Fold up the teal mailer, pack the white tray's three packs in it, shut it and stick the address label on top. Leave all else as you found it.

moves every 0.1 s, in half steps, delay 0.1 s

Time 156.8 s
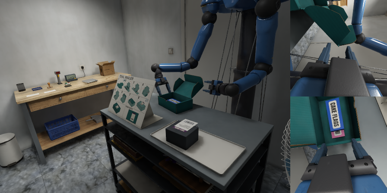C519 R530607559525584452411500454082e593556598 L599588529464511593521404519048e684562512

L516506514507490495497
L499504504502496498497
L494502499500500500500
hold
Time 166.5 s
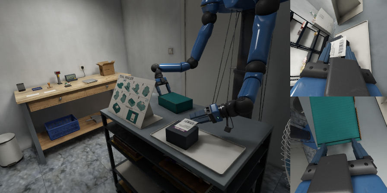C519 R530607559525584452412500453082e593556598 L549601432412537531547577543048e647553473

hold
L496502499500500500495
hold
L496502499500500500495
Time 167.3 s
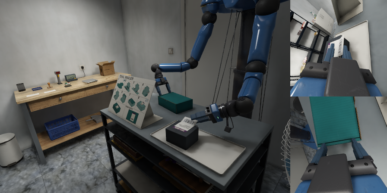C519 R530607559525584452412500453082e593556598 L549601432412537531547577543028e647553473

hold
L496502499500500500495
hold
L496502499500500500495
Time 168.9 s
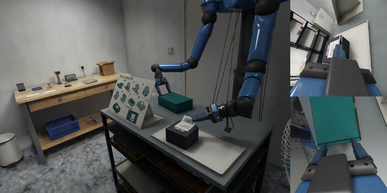C519 R530607559525584452412500453082e593556598 L549601432412537531547577543000e647553473

hold
hold
L496500499
hold
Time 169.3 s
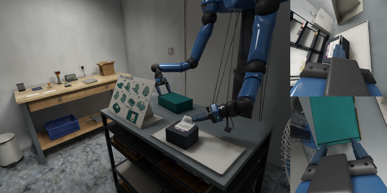C519 R530607559525584452412500453082e593556598 L549601432412537531547577543000e647553473

L496500499
hold
R504522499 L494498499
R504512499 L492484497
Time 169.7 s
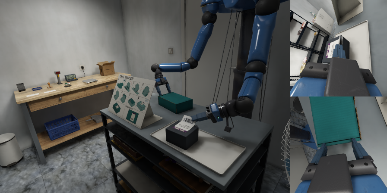C519 R530607559525584452412500453082e593556598 L549600432412537531548577543000e647553473

R504496499502500498492 L489464494
R503472492499500496500 L491448495
R501448480493500495460 L496438499
R502440456478500487460 L500434516
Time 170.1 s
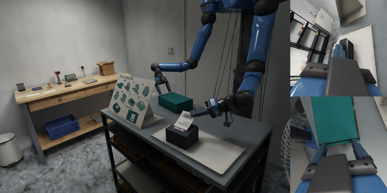C519 R530603558527583451412502453081e594557598 L547591431413538531548577543000e647554474

R502446434465500477460 L500432540500502500500
R499456439465500477460 L497438574500506500500
R496468455474502482460 L497450603502508500500
R497484477485502490469 L499458619502510502500
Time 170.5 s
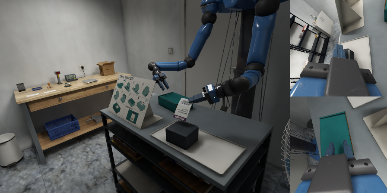C519 R530592546538565435412504453024e587554597 L547577443413538533549576542000e651557481

L500462623500510502500
L502470626500510500500
L502478626502510500500
R500500500 L502490626502510502500
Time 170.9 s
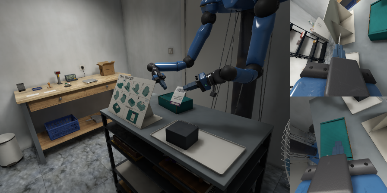C519 R530591544539561432412505453000e586553597 L547570470416538539552576538000e658561494

L500500623500510502500
L499510621500510500500
L502520615500510500500
L502530611502508500500
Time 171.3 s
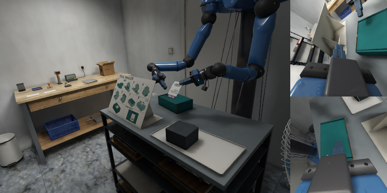C519 R530591544539562432412505453000e586553597 L547570497419538545554576535000e666563502

L502536609502508498500
L505540606502508498500
L504540600502508498500
L503536577503506496500
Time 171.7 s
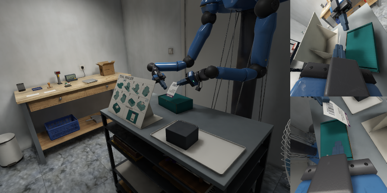C519 R530591544539562432412505453000e586553597 L547578522422538550557575533000e672563505

L502526555500504498500
L500514528
L501504508500502500500
L500498498
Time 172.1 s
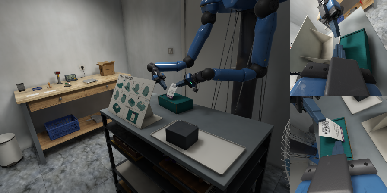C519 R530591544539562432412505453000e586553597 L548583532424538552559575531000e673563505

hold
R503502496 L500502500
R508512485 L502512500
R516524474 L504524501
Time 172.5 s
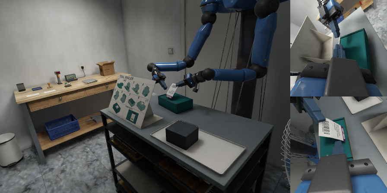C519 R530591543539562432412505453000e586553596 L548583532424538552559575531000e672563505

R519528466 L510534503
R521526465 L517538507
R523522465 L523540509
R525520465 L523536511
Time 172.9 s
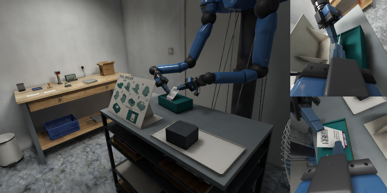C519 R534597536540562432412505453000e588554594 L550591533424538552559575531000e674563505

R527518464 L519534511
R525514467 L515534508
R515506480 L511536506
R505504493 L508532503
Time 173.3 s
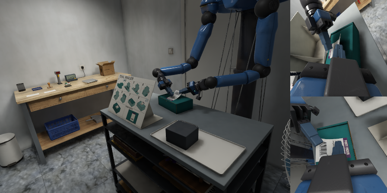C519 R540601528539562432412505453000e592555592 L554599535424538552559575531000e678563505

R505512495 L504518503
R507520493
R507520495 L500502500500500498500
R502516498 L500502500500500498516
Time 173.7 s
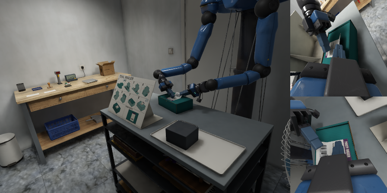C519 R541604527539562432412505453000e593556592 L555602535424538552559575531000e678563505

hold
hold
hold
hold
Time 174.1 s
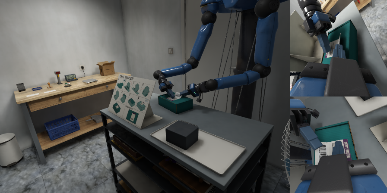C519 R541604527539561431412504453000e593555592 L555602535424538552559575531000e678563505

L500502500500500498500
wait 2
L500502502
L498500500
hold
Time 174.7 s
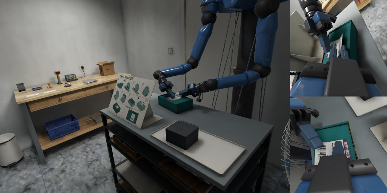C519 R541604527539561431412504453000e593555592 L555602535423538552558575532015e678563505

L498500500
L498498498
L503494494
R502512500 L512490490
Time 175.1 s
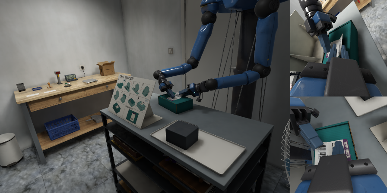C519 R541604527539561431412504453000e593555592 L555601535424538552559574531016e678563505

L523484481
L534478473500500500505
L543470470
L545458470500500500518
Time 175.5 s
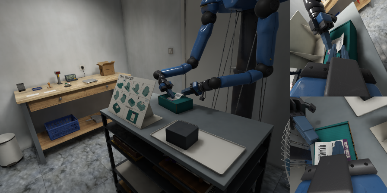C519 R541604527539561431412504453000e593555592 L560598531424539552559574531016e683562506

L549444469
L551436467500500500506
L542444474
R502512502502500500520 L529460482
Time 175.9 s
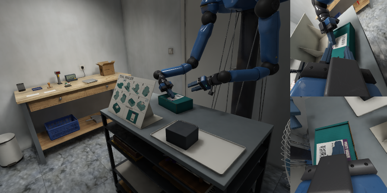C519 R541604527539561431412504453000e592555592 L571586524424539552559574531040e694560510

L514480490
hold
hold
R502512500
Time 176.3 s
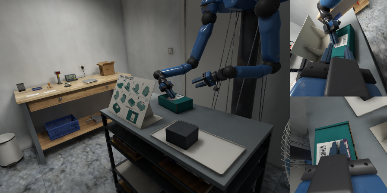C519 R541604527539561431412504453012e593555592 L576580521424539552559574531040e697559512

hold
R504512501504500499513 L498500500
R508510503
R511510506502500498513
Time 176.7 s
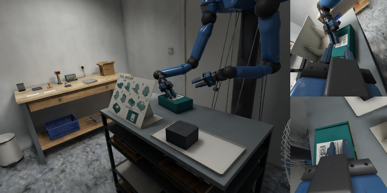C519 R541604527539561431412504453027e593555592 L576581521424539552559574531040e697559512

R513510506
R513510508502500498512
R513510508
R513510506504500499513
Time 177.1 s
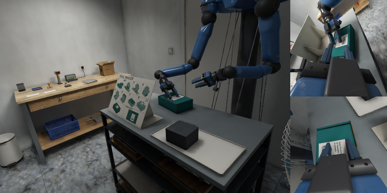C519 R543604528539561431412504453053e595557593 L576581521424539552559574531040e697559512

R513510506
R513510506502500500513
R513510508
R511510506
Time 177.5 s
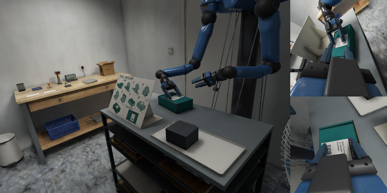C519 R546604529539561431412504453084e598558594 L576581521424539552559574531040e697559512

R508510503
hold
hold
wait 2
L500500500
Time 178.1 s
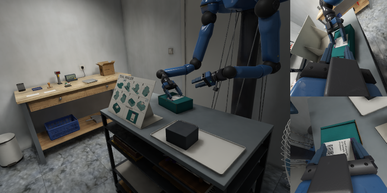C519 R547604530539561431412503453084e599558594 L576581521424539552559574531040e697559512

L502498500
hold
hold
hold
R496496512
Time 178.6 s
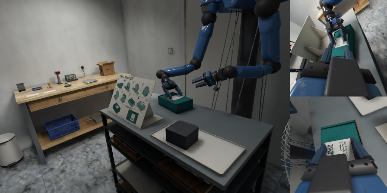C519 R547604530539561431412503453084e599558594 L576580521424539552559574531040e698559512

R489480523
R479454533498500498500 L498500500
R473438545495500495500
R476442541493500495500
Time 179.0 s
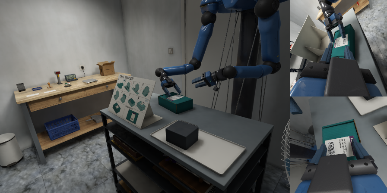C519 R544599534539561431412504453084e599558595 L576580521424539552559574531040e698559512

R481456532492500497500
R491478517
R497494504
hold
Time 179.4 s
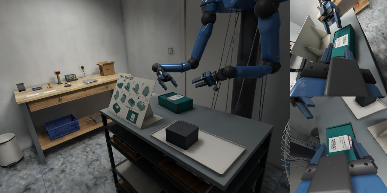C519 R540590542541556428412504453084e595557598 L576580521424539552559574531040e698559512

hold
hold
hold
hold
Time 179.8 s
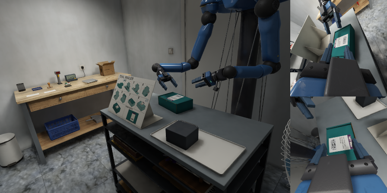C519 R540590541541556428412504453084e595557597 L576580521424539552559574531040e698559512

hold
hold
hold
hold
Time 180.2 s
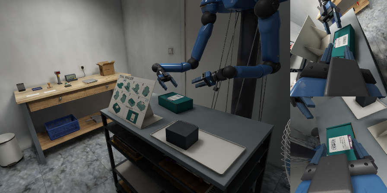C519 R540590541541556428412504453084e595557597 L576580521424539552559574531040e698559512

hold
hold
hold
hold
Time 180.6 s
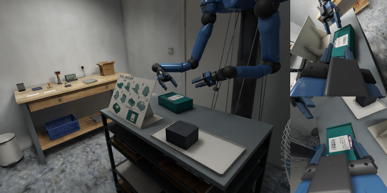C519 R540590541541556428412504453084e595557597 L576580521424539552559574531040e698559512

done
